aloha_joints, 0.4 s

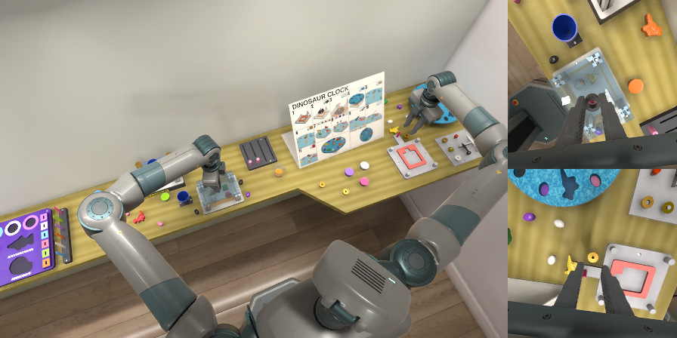R joints 95 78 -100 74 -87 85 -94, 524 -715 934, 0 0 -100, -100 1 0, 31. L joints 101 26 -107 101 -83 76 -42, 596 96 948, 0 0 -100, 91 -42 0, 25. Torso joints 705. Base. Camera 61 143 2041, 44 -16 -88, -40 -92 -3
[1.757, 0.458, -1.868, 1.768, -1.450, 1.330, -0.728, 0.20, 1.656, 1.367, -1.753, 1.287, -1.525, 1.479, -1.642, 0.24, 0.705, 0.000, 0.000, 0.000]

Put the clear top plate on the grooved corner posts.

[1.754, 0.458, -1.868, 1.769, -1.453, 1.328, -0.726, 0.00, 1.656, 1.367, -1.753, 1.287, -1.525, 1.479, -1.642, 0.24, 0.705, 0.000, 0.000, 0.000]
